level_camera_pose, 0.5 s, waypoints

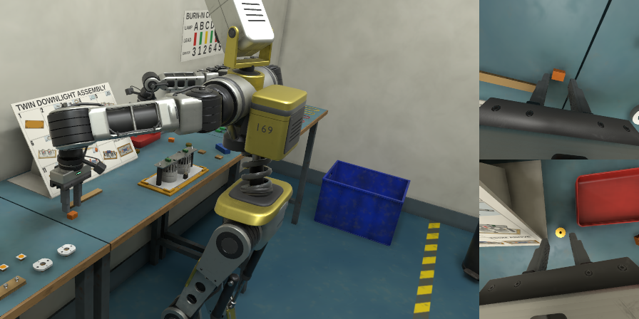R -314 622 1647, -20 98 6, 27 0 96, 37. L -393 671 1132, 0 100 0, -38 0 -93, 34. Base. Camera 713, 5 38 92, 99 -13 0
R422656662480598506527500596037 L402668533500600500462500407034 B500500500

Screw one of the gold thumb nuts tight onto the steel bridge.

R422674662480598506527500596037
